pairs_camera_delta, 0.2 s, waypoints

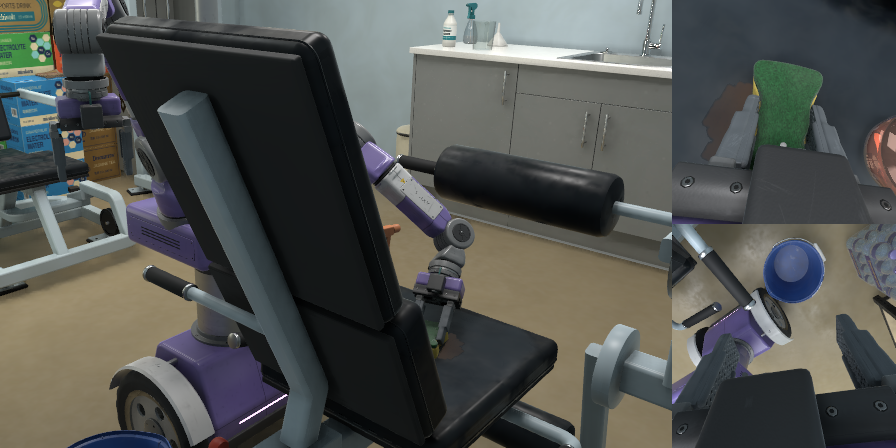R -402 -91 1140, -1 94 34, -90 14 -41, 94. L 184 221 1372, -31 86 -40, -91 -15 39, 46. Camera 1257, 2 -94 -34

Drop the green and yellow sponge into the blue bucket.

R: position x=+1 y=+1 z=+0 rotation rx=-0.1 ry=-0.3 rz=+0.1 | L: position x=-10 y=+10 z=-15 rotation rx=+0.5 ry=-2.8 rz=-0.9 grip=-3
